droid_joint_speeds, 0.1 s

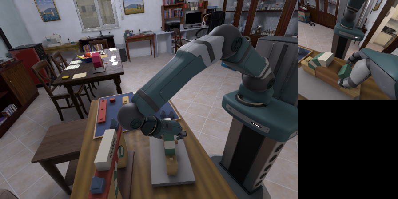R joints -4 47 72 103 -146, 519 4 156, -15 -35 -93, -93 37 1, 56, tips 15 11 124, 21 82 125, 4 82 125. Torso joints 636. Base. Camera 717 364 589, -29 -80 -53, -91 40 -9

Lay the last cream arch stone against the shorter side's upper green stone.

[0.00, -0.05, -0.02, 0.08, 0.00, 0.41, 0.000, 0.000, 0.000, 0.000, 0.000, 0.000, 0.000, 0.000, 0.000, 0.000, 0.000, 0.000, 0.00]
